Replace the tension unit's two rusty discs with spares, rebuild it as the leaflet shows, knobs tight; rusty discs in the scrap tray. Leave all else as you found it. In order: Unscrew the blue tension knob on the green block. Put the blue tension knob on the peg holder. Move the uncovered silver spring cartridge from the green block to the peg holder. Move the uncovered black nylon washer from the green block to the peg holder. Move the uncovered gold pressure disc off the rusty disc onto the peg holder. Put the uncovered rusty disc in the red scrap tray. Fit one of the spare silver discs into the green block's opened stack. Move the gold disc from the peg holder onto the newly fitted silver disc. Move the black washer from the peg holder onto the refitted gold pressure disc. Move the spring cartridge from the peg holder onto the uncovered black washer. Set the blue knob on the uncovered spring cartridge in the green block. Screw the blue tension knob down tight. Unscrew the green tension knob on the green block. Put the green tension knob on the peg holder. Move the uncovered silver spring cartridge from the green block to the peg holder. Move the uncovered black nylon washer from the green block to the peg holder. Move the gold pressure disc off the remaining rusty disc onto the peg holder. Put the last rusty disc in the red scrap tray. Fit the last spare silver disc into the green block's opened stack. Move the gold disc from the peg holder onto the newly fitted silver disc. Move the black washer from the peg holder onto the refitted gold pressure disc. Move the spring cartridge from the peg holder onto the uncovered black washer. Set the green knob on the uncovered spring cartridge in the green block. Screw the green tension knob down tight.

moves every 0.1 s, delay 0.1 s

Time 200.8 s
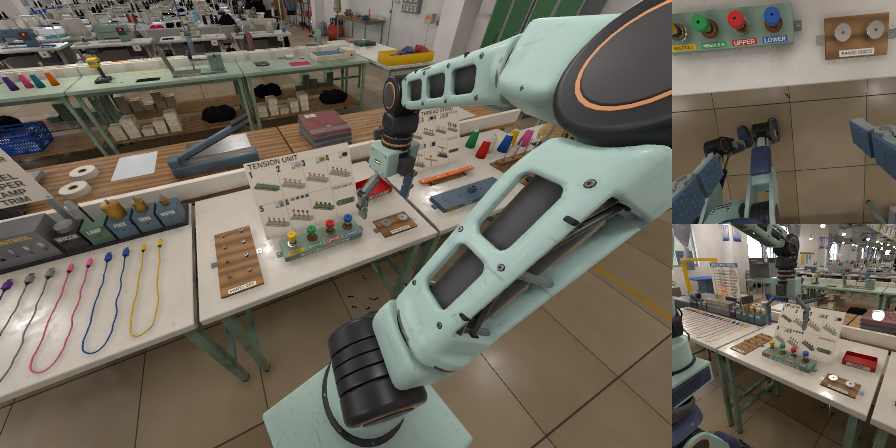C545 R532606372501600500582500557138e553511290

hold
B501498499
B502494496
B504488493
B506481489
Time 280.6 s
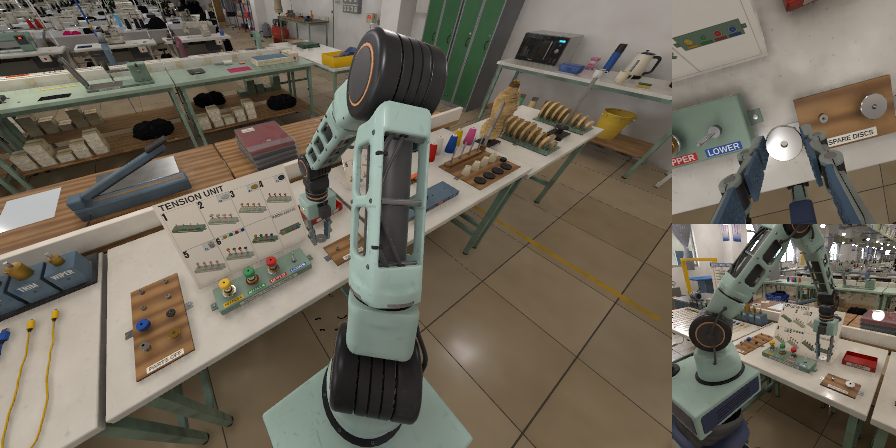C545 R481650382501600501583499556041e514519328

R460494482
R464503484
R469510488
R479513492
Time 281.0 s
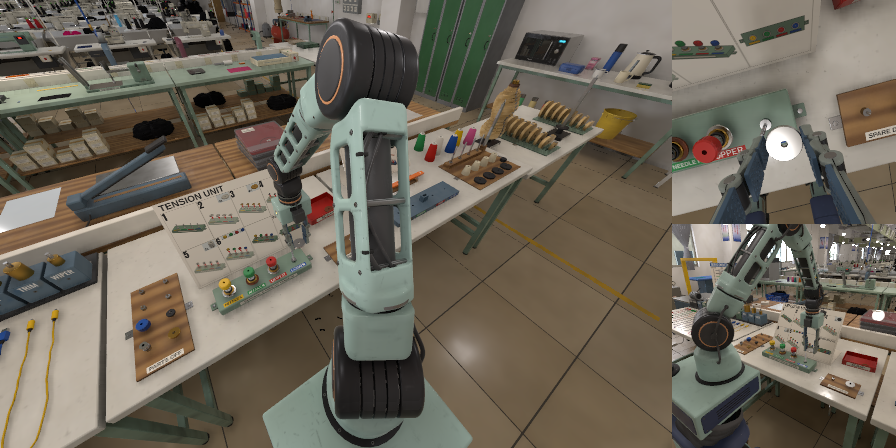C545 R466650375501600500583499556041e506519327

R487512495500500501500
R494507497
hold
hold
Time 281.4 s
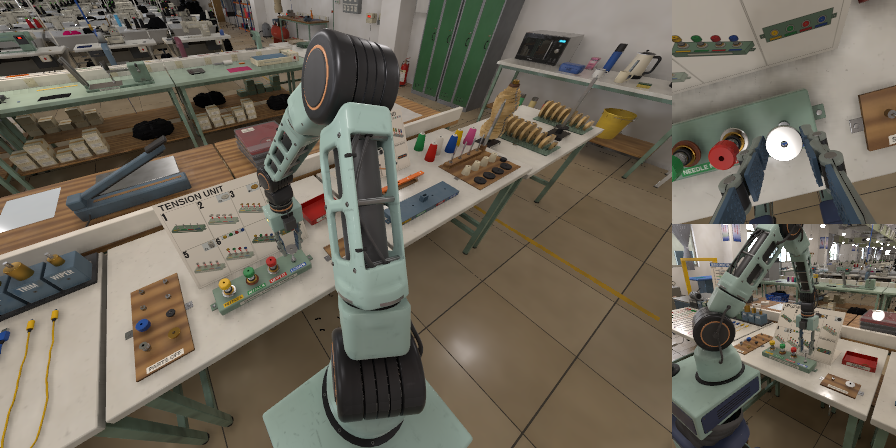C545 R462654374500600500583500556041e504520329

hold
R500508500
R500517500
R500524501
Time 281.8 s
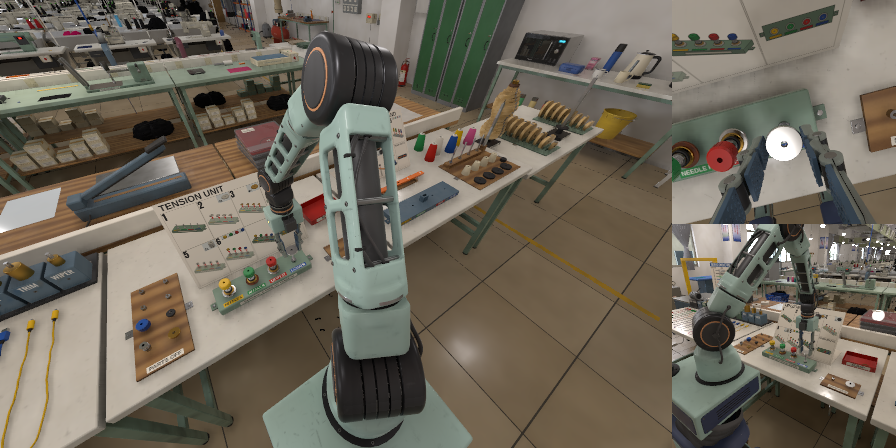C545 R462657374500600500583500556041e503522331

R501525501
R500521500
R500515500
R500507500
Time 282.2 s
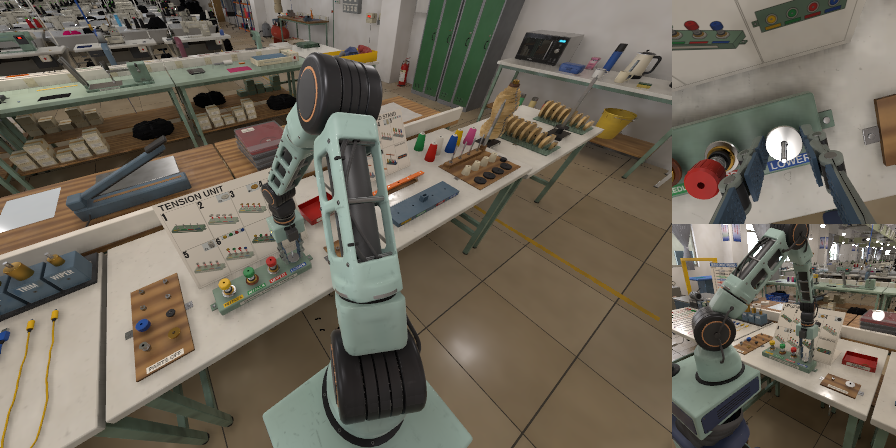C545 R462666374500600500583500556041e500526334

hold
hold
R500500500500500500510
hold
hold
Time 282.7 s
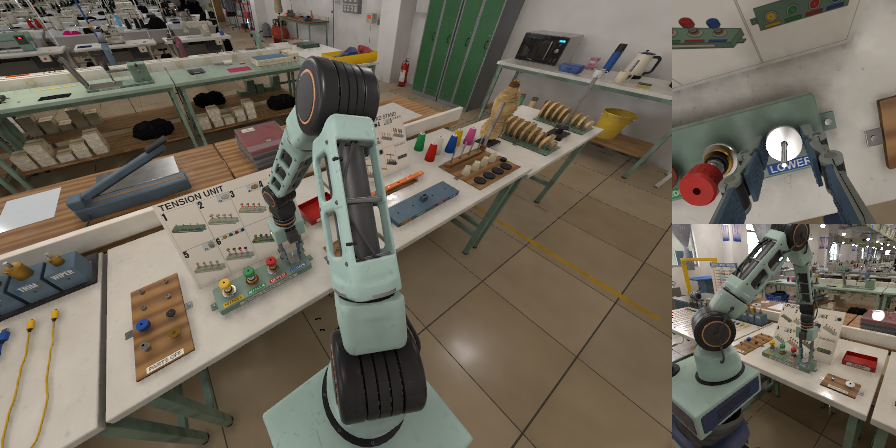C545 R462667374500600500583500556044e500527335

hold
R501498499
R500489500e507495496
R500478500
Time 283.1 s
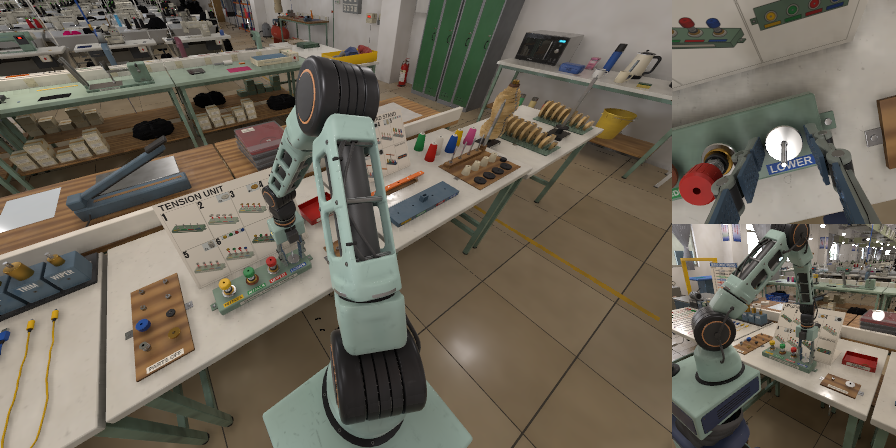C545 R463666374500600500583500556051e501526334

R500468499
R496463497
R486464489
R474469480
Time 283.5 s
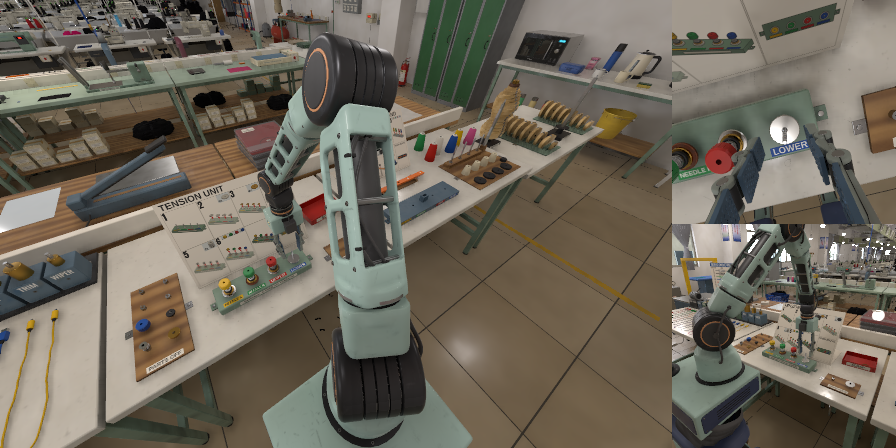C545 R461652373500600501583500556051e503518326

R464479472
R459491467499500500490
R456498466
R455499465
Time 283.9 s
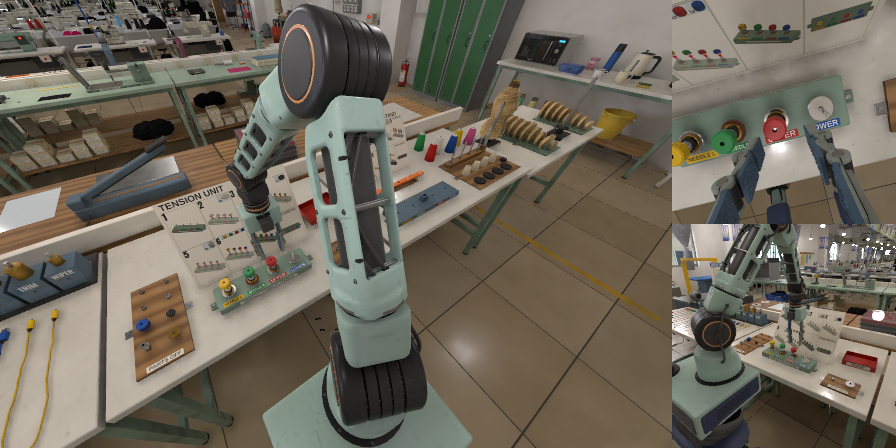C545 R445644360500600500583500556048e495515319

R455500465e478503496
R456501465
R457502466
R456503466
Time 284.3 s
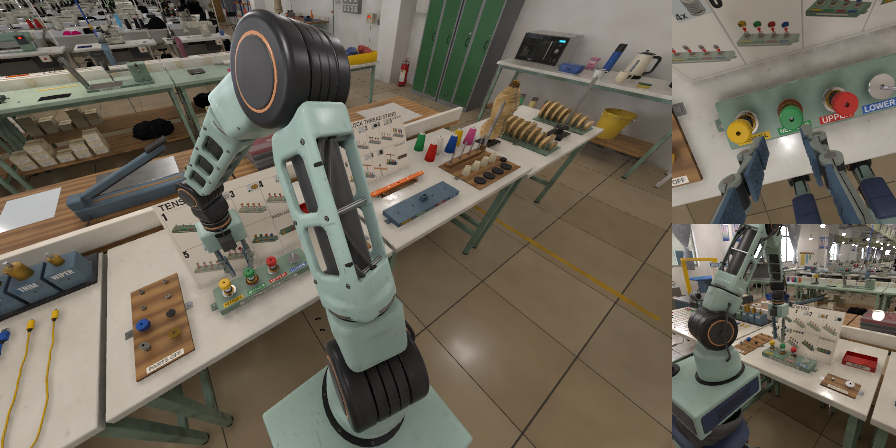C545 R426644345501600500583499556041e484517317

R456506465
R457510467
R458517467
R460524468
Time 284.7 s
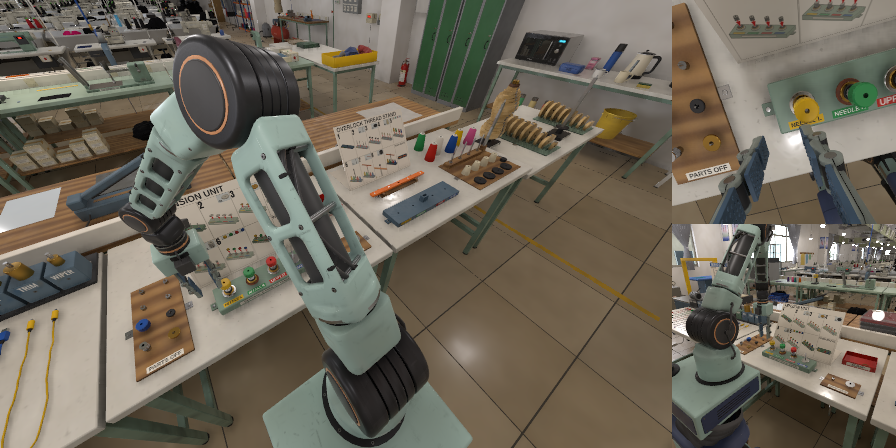C545 R407648330501600500583499556041e470523314

R462529471e466524499
R464531472
R469533476
R474534480
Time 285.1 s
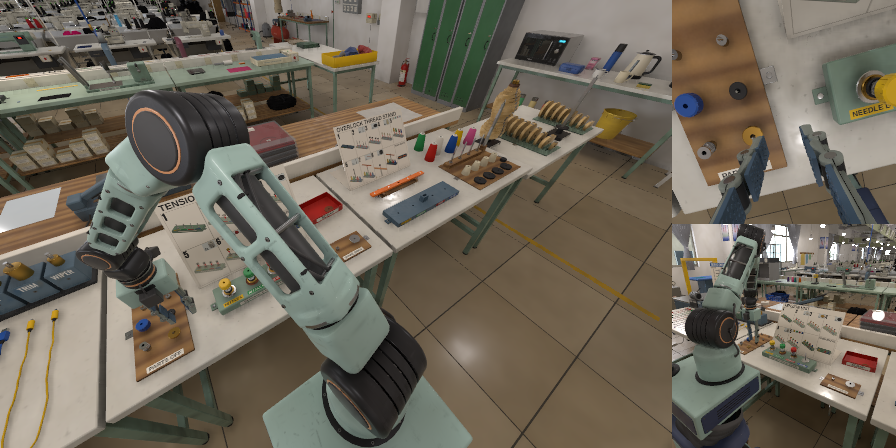C545 R392659318501600500583499556041e458531314

R484528488
R494518496
R499508500
R500502500
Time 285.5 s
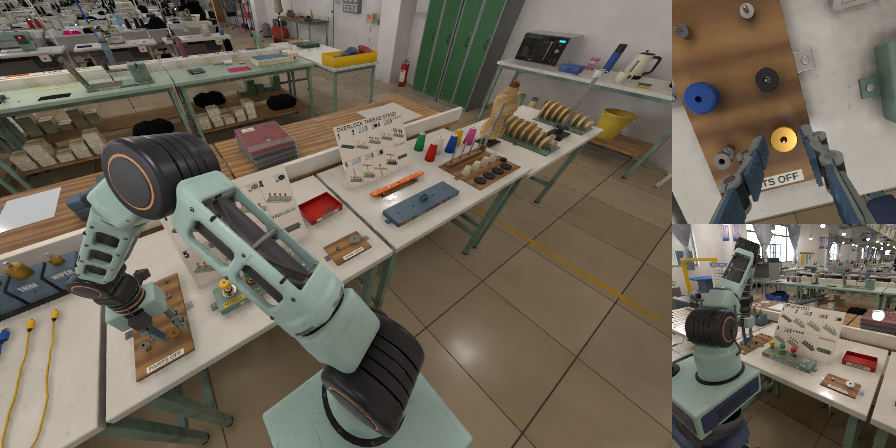C545 R385672312501600500583499556041e448541312

hold
hold
R500500500500500500487
hold
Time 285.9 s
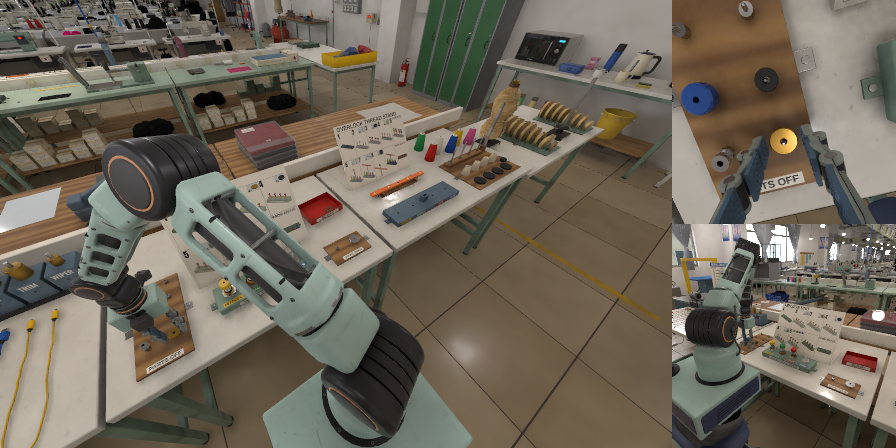C545 R385672312500600500583499556041e448541312

hold
hold
R500498500
R500489500
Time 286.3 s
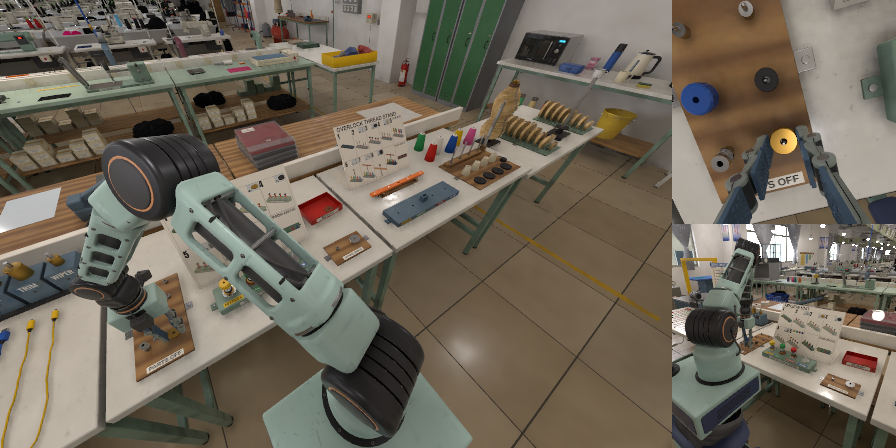C545 R385672312501600500583499556031e448541312

R502478501
R510472508
R519471516
R528471522
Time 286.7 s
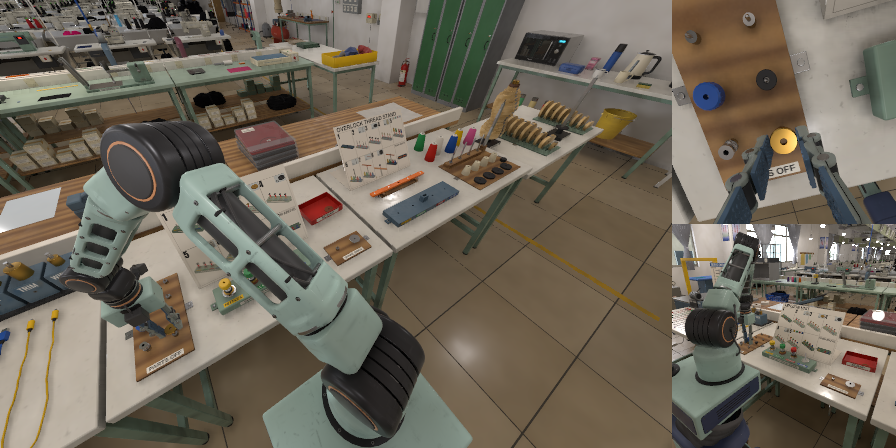C545 R388662315500600501583500556031e456532312

R534472526
R538474529e537478510
R540478531
R541482533
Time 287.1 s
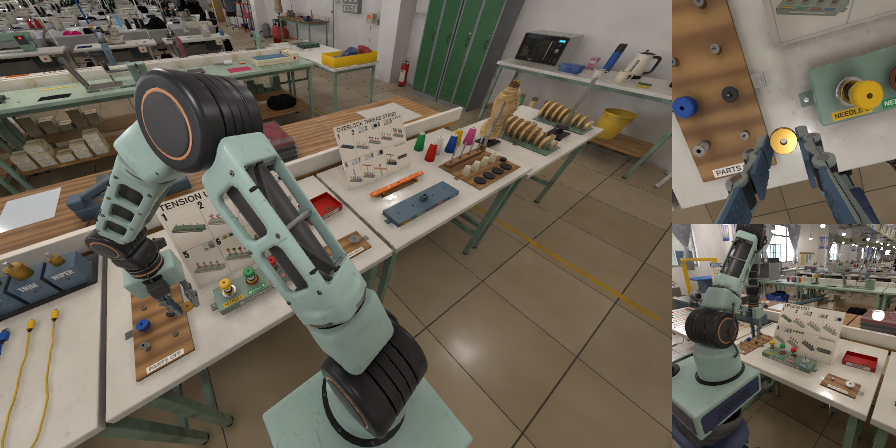C545 R403650326500600500583500556031e471522315

R543486534
R543491534
R544494535
R543496535
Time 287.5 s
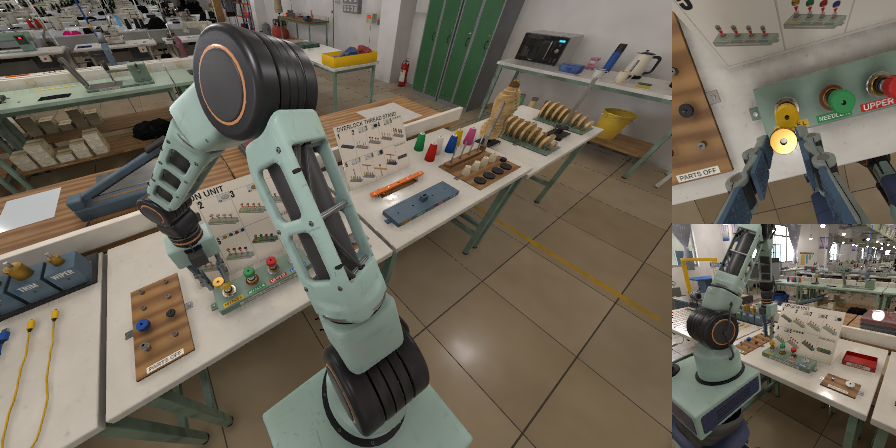C545 R419645339500600500583500556031e482517316

R544499535
R544501535
R544504534e524500510
R543507533e523503512
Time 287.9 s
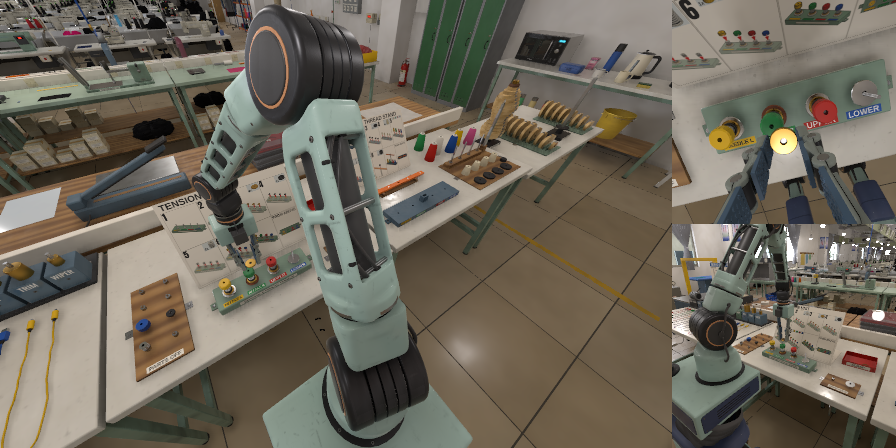C545 R438644355500600500583500556031e493515319

R540510531e519505513
R536513528
R530515524
R521514516
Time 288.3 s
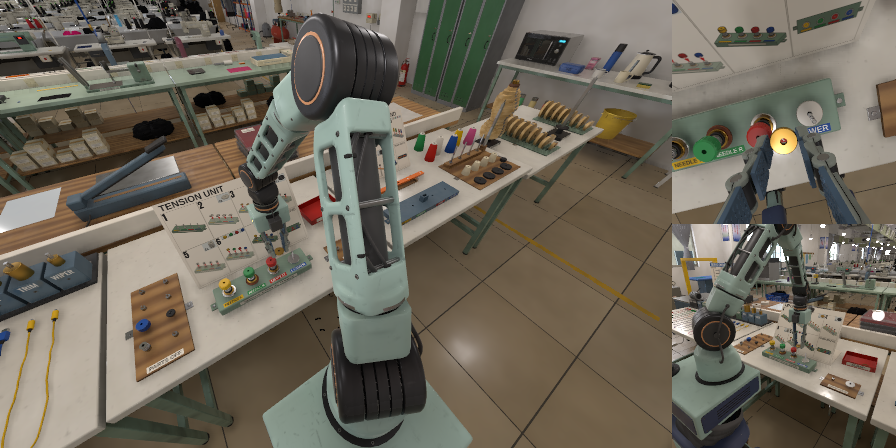C545 R458649370500600499583501556031e504519327

R512510510
R505505505
hold
hold
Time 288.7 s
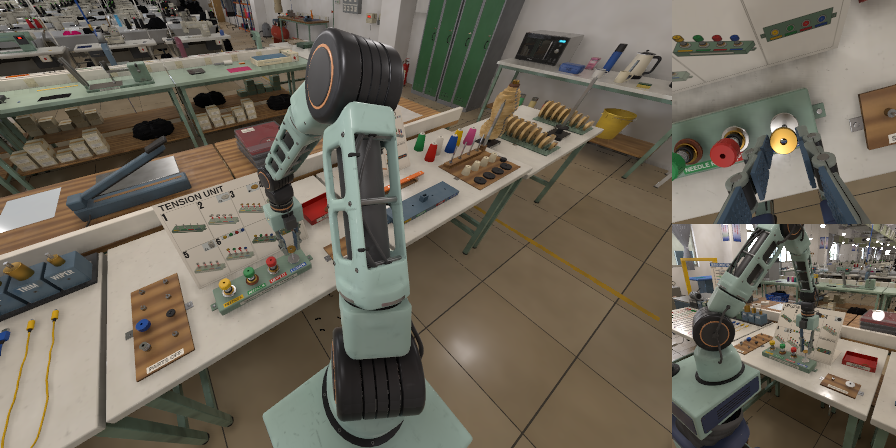C545 R462653374500600500583500556031e505520329

hold
R501501499
R501503499
R500508500
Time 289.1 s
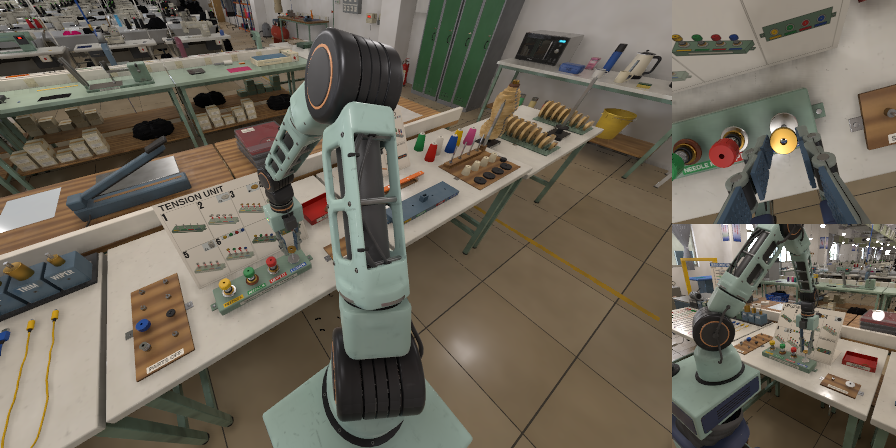C545 R463654374500600500583500556031e504520329

R500514500
R500519500
R500521500
R500519500
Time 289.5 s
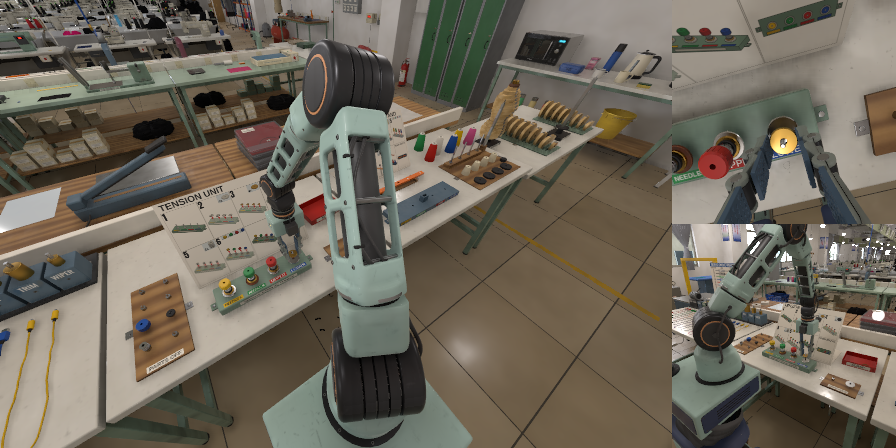C545 R463661373500600499583500556031e502524333

R500513500
R500506500
hold
R500501500
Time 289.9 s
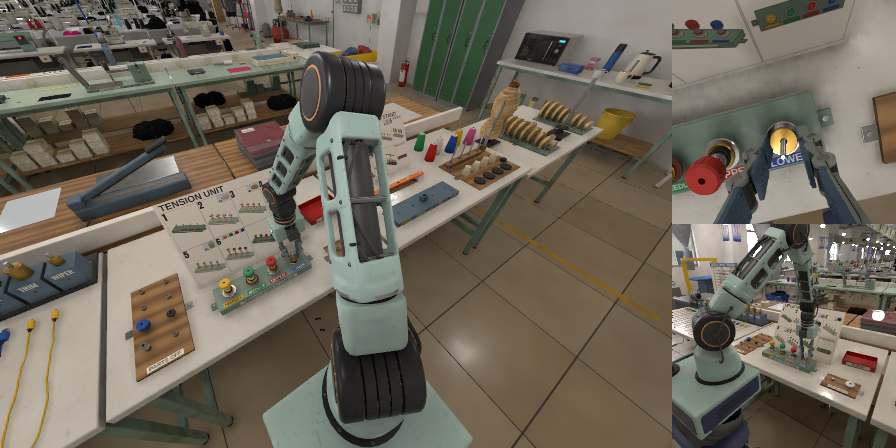C545 R463665374500600500583500556031e501526335

hold
R500501500500500500510
hold
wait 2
R500499500
